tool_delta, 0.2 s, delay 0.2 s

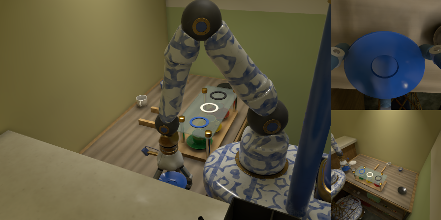R -32 760 736, 0 100 0, 81 0 59, 101, tips 0 -61 146, 49 28 146, -49 28 146. Base. Camera 839, -4 53 85, 100 7 0

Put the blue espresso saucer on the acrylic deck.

R536567432500500500485t500503500i496498500m504498500 B500500500
